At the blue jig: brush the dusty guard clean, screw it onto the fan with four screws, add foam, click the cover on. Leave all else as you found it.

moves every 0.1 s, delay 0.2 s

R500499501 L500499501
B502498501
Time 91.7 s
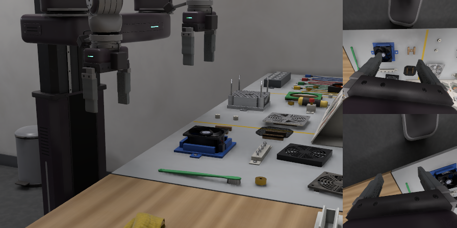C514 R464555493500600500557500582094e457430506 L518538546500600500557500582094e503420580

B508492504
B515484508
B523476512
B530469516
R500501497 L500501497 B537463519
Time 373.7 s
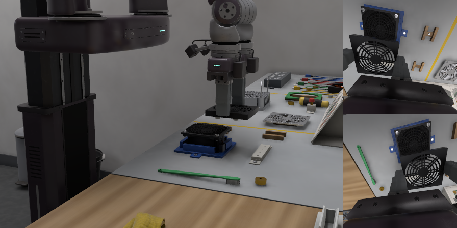C514 R526562501500600499542501591000e503438503 L537564529501600501541499591000e522440546

R494520505 L489520498
R501515503 L497515496
hold
hold
hold
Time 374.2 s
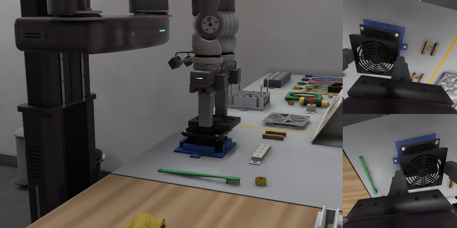C514 R520569502499600499540501592000e505443504 L531571531500600501540499592000e520445543

hold
hold
hold
hold
hold
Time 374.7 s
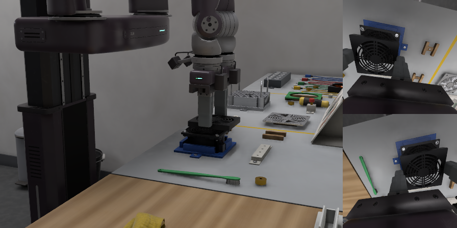C514 R520569503499600499540501592000e504443504 L531571531500600501540499592000e520445543

hold
R497501507500500500500 L492501500497500501500
R491503510499500501500 L487503503497500502500
R492503511 L489503503497501502500
R494503508500500500500 L492503500497501502500
R498504506 L495503498
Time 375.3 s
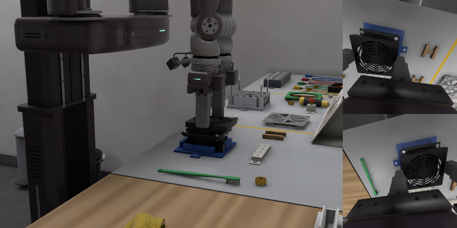C514 R517570504497600497540503592000e503444506 L528572533499600499539501592000e519446545

R501505504 L498503496
R502504503 L500502495
R502503503 L500501495
R500502503 L497500495
R499500503 L496499495
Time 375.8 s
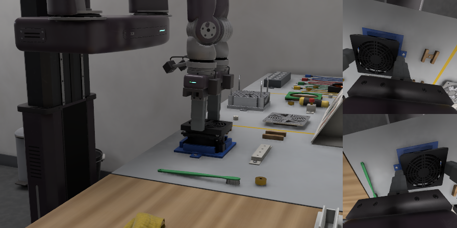C514 R516572505496600497540504592000e503447507 L527575534497600498540503592000e519448546

R500499503 L497498495
R501500503501500497500 L498498495499501499500
R502501503502500496500 L499498495500501498500
R502502503503501496500 L499498495500500497500
R503503503502501496500
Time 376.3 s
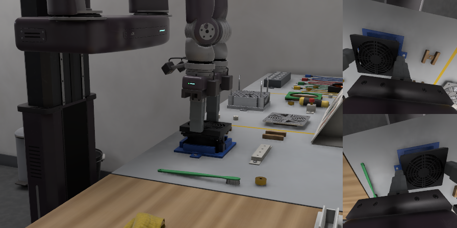C514 R515573505497600497540504592000e502447507 L526575534499600499540502592000e519448544

R503503503501500496500 L500499495499501499500
L500499495499501499500
R502500504 L500499495
hold
hold
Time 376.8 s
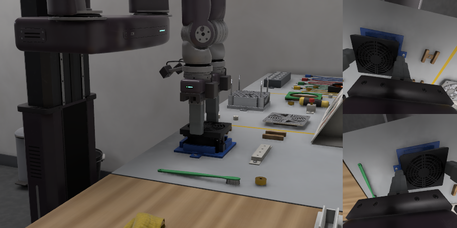C514 R515574505501600498540502592000e500448506 L526576534502600500540499592000e520448540

hold
R504500506 L499499493
R505500507 L498499491
R505501508 L499500490
R505502508 L499501491
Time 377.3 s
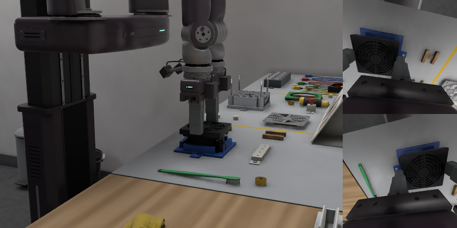C514 R515574505500600497540502592000e500448507 L526576534502600500539499592000e520448539

R505503507 L499501491
R504503507 L499502491
R504504507
L499503490
R504505507
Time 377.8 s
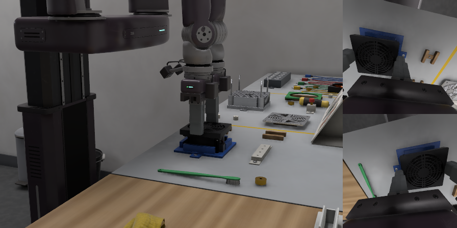C514 R515574505500600497540503592000e500449507 L526576534503600500539499592000e520448538

R504504507 L499503491
R504502505 L499501493
R502500503 L500499495
R501500500 L502498498499501501500
R500499497 L503497501
R498493495 L503492504
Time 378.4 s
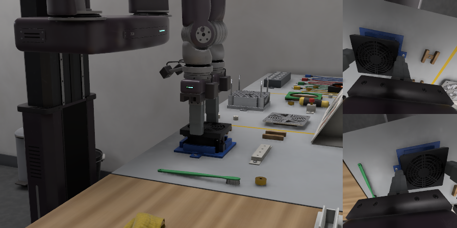C514 R515574505501600498540502592000e500449506 L526576534502600500540499592000e520448539

R496486495 L502485506
R496476498 L500475505
R496469499501500500540 L497468505500500500540
R488467498500500500540 L491467511500500500540
R481470497500500500540 L487471517500500500540
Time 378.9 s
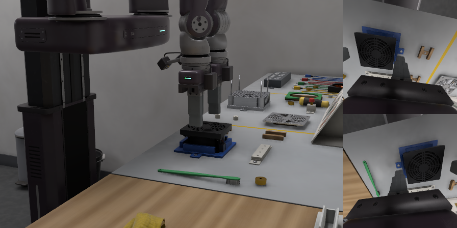C514 R514565503502600499540500592016e500439504 L527566536502600499540500592010e520438544

R484481499500500500520 L489482513500500500521
hold
L499500502
hold
hold
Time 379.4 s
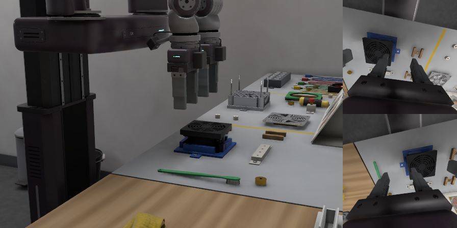C514 R509557502503600499540499592060e495431503 L523558540502600499540501592060e516431549

hold
hold
hold
hold
L500500500
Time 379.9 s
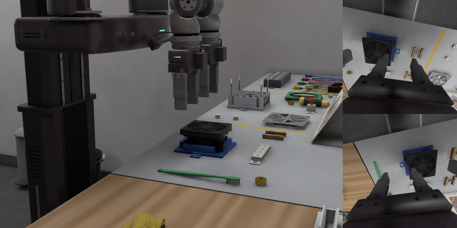C514 R509557502502600499540500592060e495431503 L523558540502600499540500592060e516431548

R500499501
hold
hold
hold
hold
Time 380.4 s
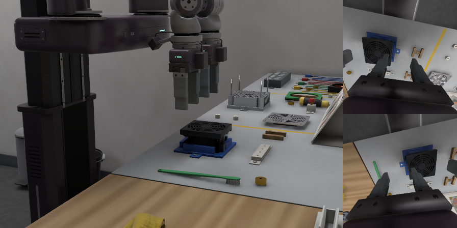C514 R509557502502600499540500592060e496431503 L524558540502600499540500592060e516431548

hold
hold
hold
hold
hold
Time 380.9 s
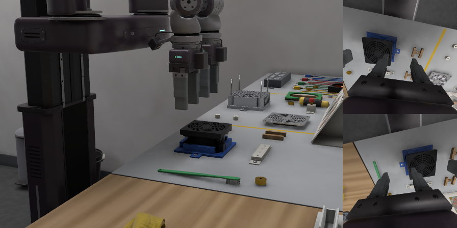C514 R509557502502600499540500592060e496431503 L524558540502600499540500592060e516431548

done
